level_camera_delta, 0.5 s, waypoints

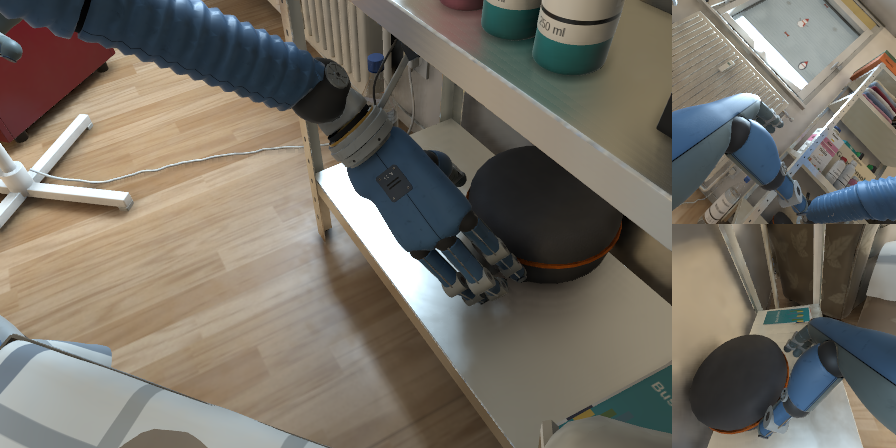R 161 603 534, 56 77 29, 28 16 -95, 154, tips 31 -18 196, 39 165 199, 7 168 200, -22 168 194. L -457 297 750, 92 -12 -37, -29 42 -86, 154, tips 26 17 196, 37 -167 199, 7 -168 200, -22 -169 194. Camera 676, -7 73 68, 100 9 0

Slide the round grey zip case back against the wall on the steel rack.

R386496446497499507500t495500500i499503499m500500500r500500500 L500500500500500500500
